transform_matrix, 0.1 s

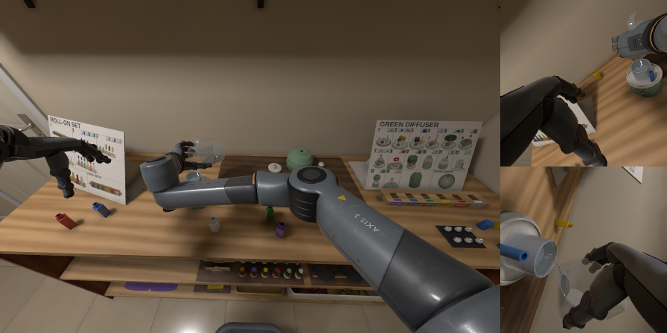R 604 203 196, 64 -56 -52, 66 75 -1, 88, tips 17 -4 124, 29 104 123, 6 99 126, -17 100 121. L 427 428 291, -1 1 -100, -100 0 1, 96, tips 17 13 122, 29 -106 123, 6 -107 125, -18 -107 121. Base. Head 2 43. Camera 133 3 604, 73 2 -68, 3 -100 0
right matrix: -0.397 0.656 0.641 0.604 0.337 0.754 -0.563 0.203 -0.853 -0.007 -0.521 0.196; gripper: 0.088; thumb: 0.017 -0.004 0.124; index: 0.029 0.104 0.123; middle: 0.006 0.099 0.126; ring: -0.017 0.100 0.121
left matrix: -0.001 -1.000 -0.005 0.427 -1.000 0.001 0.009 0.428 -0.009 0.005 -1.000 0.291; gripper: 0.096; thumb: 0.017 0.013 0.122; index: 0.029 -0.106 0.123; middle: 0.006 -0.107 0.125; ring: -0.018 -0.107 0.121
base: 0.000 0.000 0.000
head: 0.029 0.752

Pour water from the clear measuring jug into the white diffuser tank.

right matrix: -0.396 0.656 0.642 0.604 0.336 0.754 -0.564 0.203 -0.855 -0.007 -0.519 0.196; gripper: 0.073; thumb: 0.017 0.022 0.126; index: 0.032 0.084 0.127; middle: 0.002 0.084 0.126
left matrix: -0.001 -1.000 -0.005 0.427 -1.000 0.001 0.010 0.428 -0.010 0.005 -1.000 0.292
